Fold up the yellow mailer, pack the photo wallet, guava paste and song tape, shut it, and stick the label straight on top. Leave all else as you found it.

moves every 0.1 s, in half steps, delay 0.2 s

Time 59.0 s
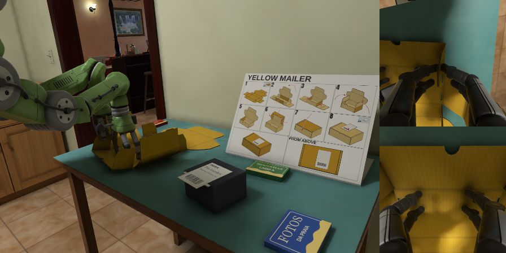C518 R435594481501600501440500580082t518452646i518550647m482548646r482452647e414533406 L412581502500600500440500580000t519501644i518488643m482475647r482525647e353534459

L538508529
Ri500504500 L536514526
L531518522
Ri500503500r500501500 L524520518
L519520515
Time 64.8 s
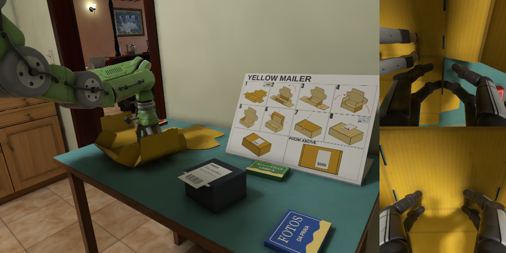C518 R455594496500600501442500581080t518452646i518548647m482548647r482452646e425525425 L447584527500600500442500581034t519525646i518475646m482494641r482507641e385523482

L478484483
Rr500497501 L472486477
L469490475e473508480
Re501506498 L465496473e469508478
L464502472
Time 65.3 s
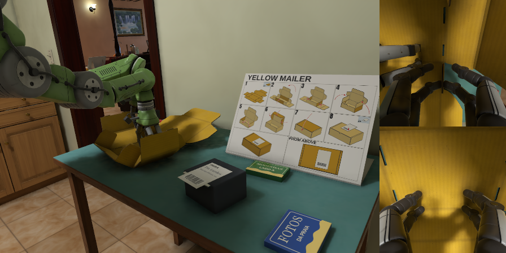C518 R455594496500600500442500581080t518452646i518548647m482548647r482452646e425524425 L442581523501600501442500581034t519525646i518475646m482494641r482507641e379526477

L464508472
L467516474
Ri500498500 L469520478
L473524480
R501518491 L479526481
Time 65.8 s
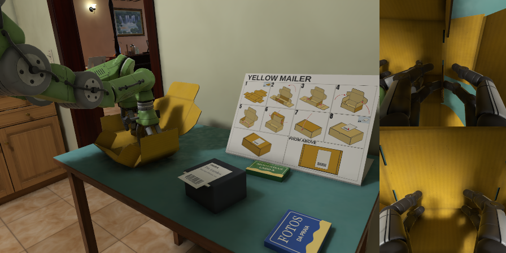C518 R454594496500600501442500581080t518452646i518548647m482548647r482452646e425525425 L433582517501600501442500581034t519525646i518475646m482494641r482507640e370530471

R496504488m500501500 L482526484
R488488482 L484526487
R470462473r500497501 L486528489
R453440462i500501500r500501500 L486526489
R435440449m500499500r500502499 L489522491
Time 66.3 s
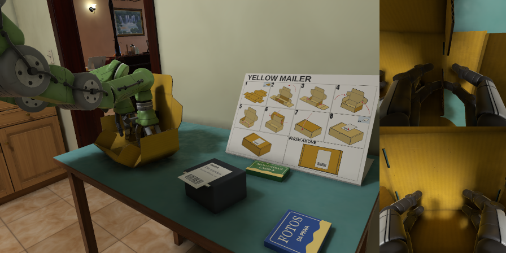C518 R453592494500600500442500581079t518452646i518547647m482548647r482450647e423526421 L429586514501600501441500581034t519525646i518475646m482494640r482507640e366534468

R424452444
R413468446
R411480450
R406492451m500504500
R403498451497500501500
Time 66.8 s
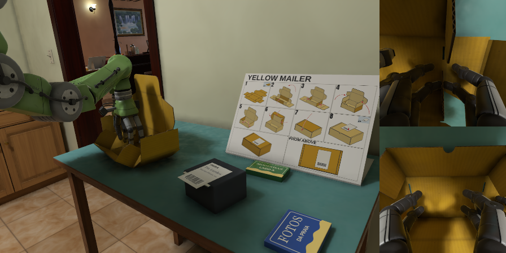C518 R432579480500600501442499581079t518452646i518547647m482546647r482452647e412530405 L428588513501600501442500581033t519525646i518476646m482494640r482507640e365534467

R403500451
R410504456
R436526470
R468548487
R491548496
